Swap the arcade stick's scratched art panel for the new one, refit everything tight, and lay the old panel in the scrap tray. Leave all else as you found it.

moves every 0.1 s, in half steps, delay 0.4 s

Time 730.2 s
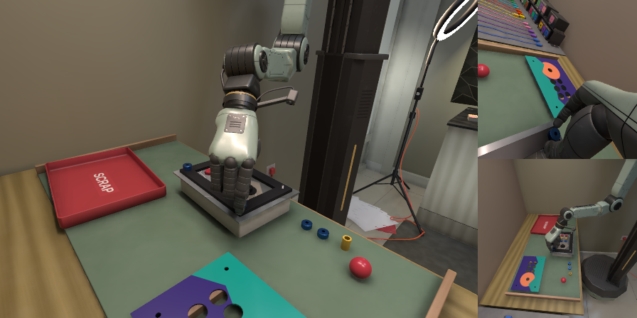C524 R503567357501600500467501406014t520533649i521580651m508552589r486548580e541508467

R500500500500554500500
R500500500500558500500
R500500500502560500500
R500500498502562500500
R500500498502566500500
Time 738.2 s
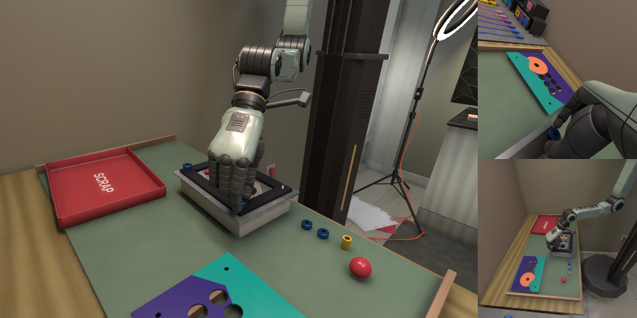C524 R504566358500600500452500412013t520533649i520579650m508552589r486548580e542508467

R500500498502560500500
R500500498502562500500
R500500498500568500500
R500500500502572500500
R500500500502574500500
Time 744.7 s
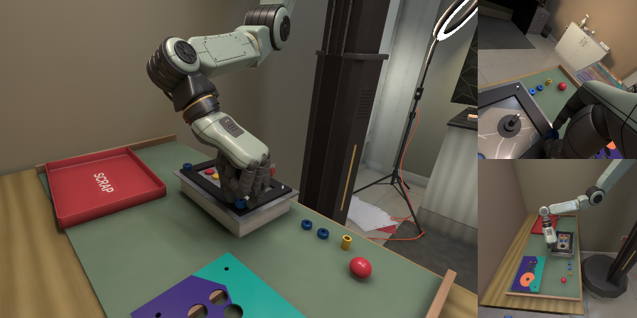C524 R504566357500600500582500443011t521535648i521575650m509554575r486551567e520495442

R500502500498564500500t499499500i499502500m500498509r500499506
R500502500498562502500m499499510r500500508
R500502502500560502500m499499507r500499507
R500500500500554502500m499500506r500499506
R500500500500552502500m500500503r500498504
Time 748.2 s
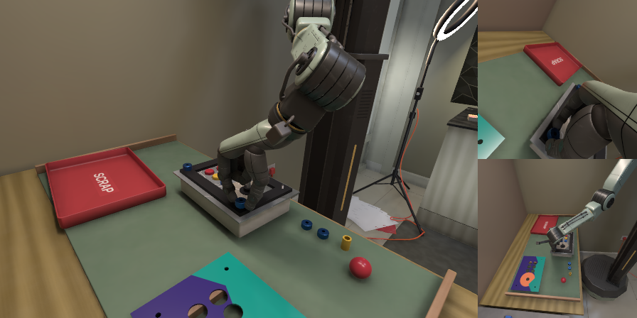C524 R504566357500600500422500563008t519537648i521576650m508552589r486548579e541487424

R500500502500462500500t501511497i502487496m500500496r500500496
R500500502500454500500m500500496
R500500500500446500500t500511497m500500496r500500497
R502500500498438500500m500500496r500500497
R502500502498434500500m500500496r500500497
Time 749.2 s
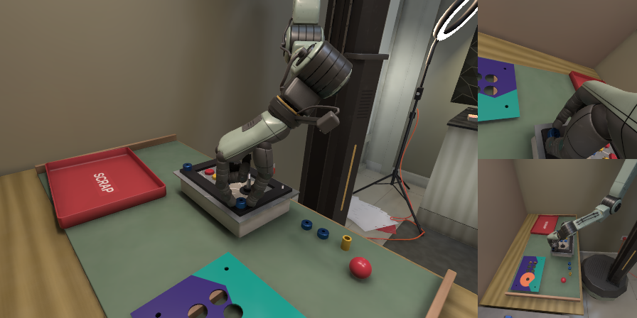C524 R504566357500600500401500486006t520539648i521574650m508552581r486549572e544503451

R500500502498442498500m500501498r500501498
R500500500498444498500
R500500500498446500500m500501499r500502499
R500500500498448498500
R500500500500448498500
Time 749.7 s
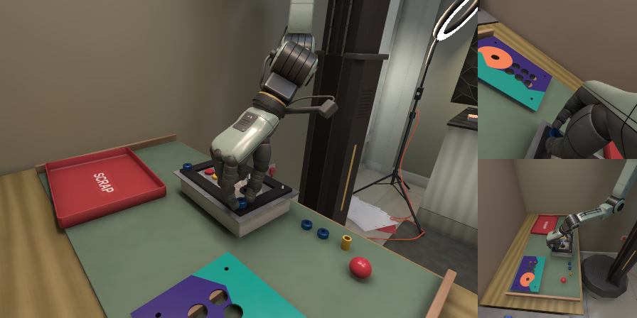C524 R504566357500600501431500428006t520539648i521574650m508553577r486550568e543507465

R500500500500448500500
R500500500500448500500
R500500500500448498500
R500500500500446498500
R500500500500444500500
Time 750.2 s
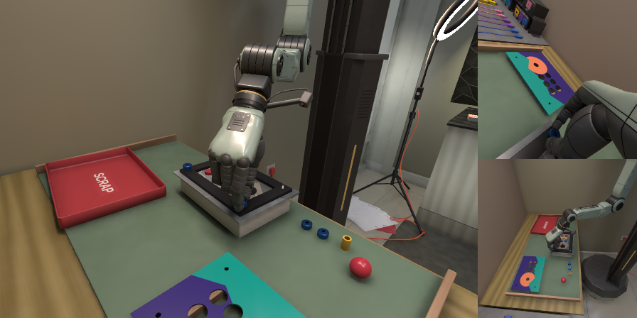C524 R504566358500600500470500405006t520539648i521574650m508554576r486552567e541508467

R500500500500442500500
R500500500500438500500
R500500498500434498500
R500500498502434498500
R500500498502434500500
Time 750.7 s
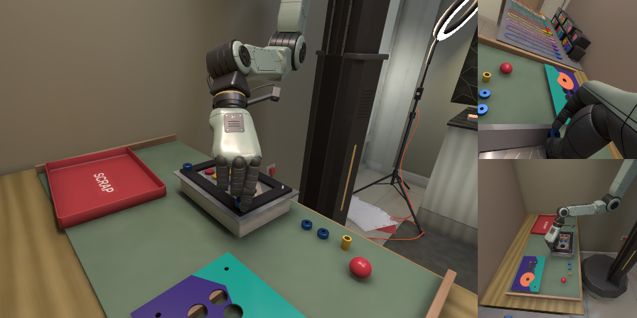C524 R504566358500600500522500402006t520539648i522574650m508554576r486552567e534505461

R500500500500434500500
R500500500500434500500
R500500498502436500500
R500500498502446500500
R500500498502460500500
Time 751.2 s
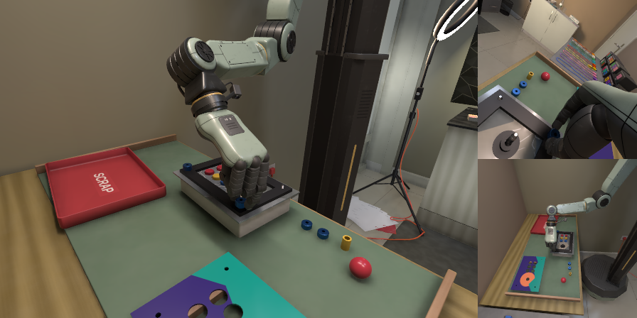C524 R504566358500600499576500435007t520538648i522573650m508554576r486552567e523497446

R500500500502480500500
hold
hold
Rt500509498i501493498
R502500498500504502500t500502499i500498499
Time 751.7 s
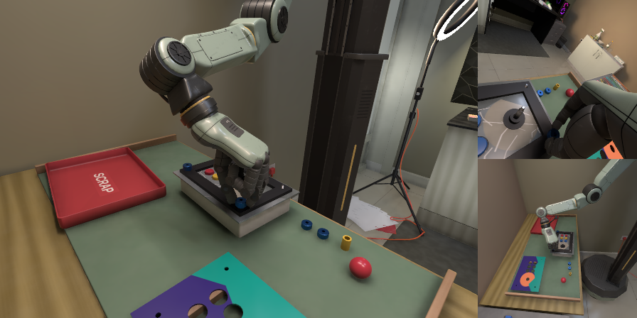C524 R504566358501600500596499472007t521538648i522573650m508554576r486552567e515487432

R502500498500512502500t500499500i500501500
R500500500500524500500
R500500500500542500500t500499500i500501500
R500502502500560500500i500501500
R500500502500570500500t500498500i499503500
R500500502500574500500
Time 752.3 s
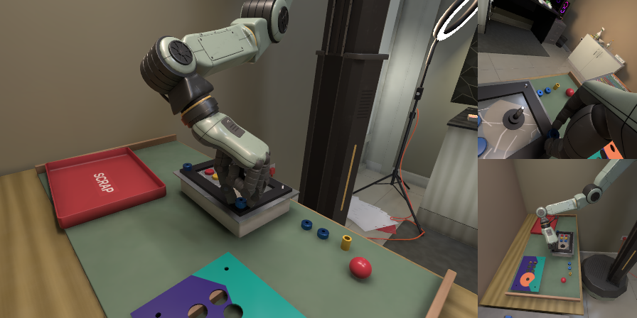C524 R504566357500600500594500466009t521536649i522574650m508554576r486552567e517489435

R500500502500574500500i500502500
R500502502498568502500i500501500m500499505r500498504
R500502500498564502500i500501500m500500507r500497508
R500502500500562500500t499500500i499501500m500501508r500497508
R500500500500560500500m500500507r500498507
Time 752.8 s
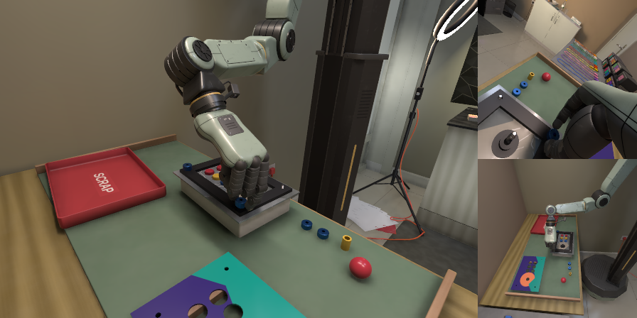C524 R504566358501600501551500414013t520534649i521577650m508554576r486552567e528502454

R502500500500556502500m500499506r500499505
R500500502500552502500m500499505
R500500500500552502500
R500502500500552502500
R500502500500552502500
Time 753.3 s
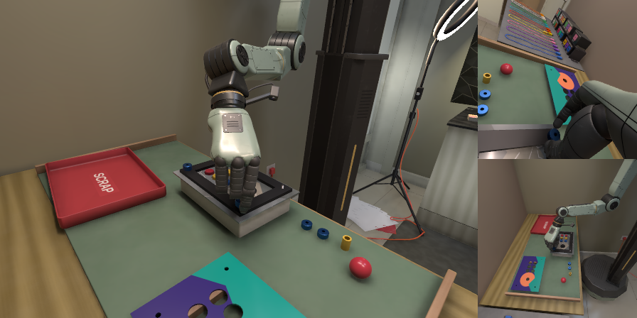C524 R504566357501600500495500400013t520534649i520579650m508553586r487548578e538507465

R500500500500552500500
R502500500500552500500
R502500500500552502500
R500500500500554502500
R500500500500558500500
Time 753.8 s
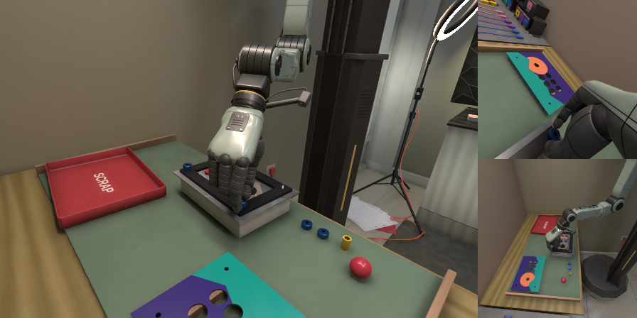C524 R504566358501600500447500415013t520534649i520579650m508552589r486548579e542508467

R500500498500560500500
R500500498502562500500
R500500500502568500500
R500500500502572500500
R500500498502574500500
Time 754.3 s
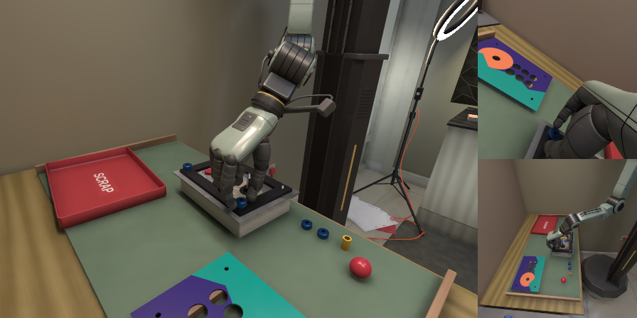C524 R504566358500600499411500454013t519534649i520579650m508552589r486548579e544506461

R502500498502576498500
R500500500502576498500
R500500500502572500500
R500498500502566500500
R500498502502546498500
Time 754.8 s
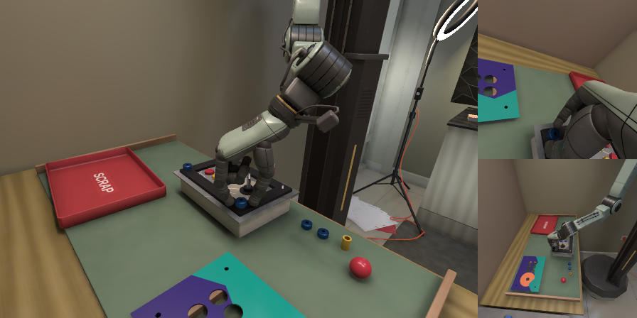C524 R504566357500600499401500514013t519534649i520579650m508552589r486548579e544498440

hold
hold
hold
hold
Rt500504500i500496500
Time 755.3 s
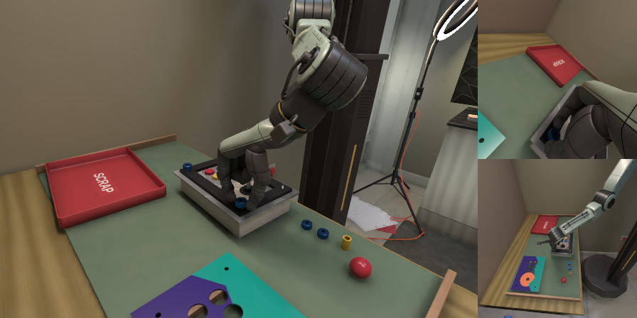C524 R504566357499600500424500565013t519534649i520579650m508552589r486548579e541487423

R500500498500498500500t500505500
R500500500500496500500i501495500
R500500502500492500500t500504500i500499500
R500500500500486500500t500502499i500497499
R500500500500478500500t500507498i501493498m500500498r500501498
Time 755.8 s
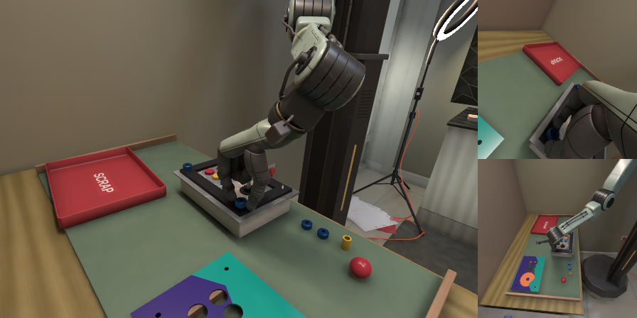C524 R504566358500600500424500564011t520535649i521577650m508552589r486548579e541487423

R500500500500470500500t501511497i502488497m500500496r500500496
R500500500500460500500t501512497i502488497
R500500500498450500500i502488497m500500496r500500497
R500500502498442500500i502488496m500500496r500500497
R500500500498436500500m500500496r500500497
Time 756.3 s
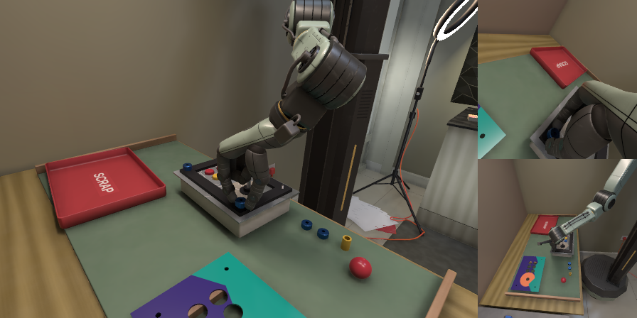C524 R504566357500600500415500553006t520538648i521575650m508553588r486549578e542491429

R500500500500434500500m500500496r500501497
R500500500500434500500m500500496r500501497
R500500500498434500500
R502500500498434500500m500500497r500501497
R500500500498436500500
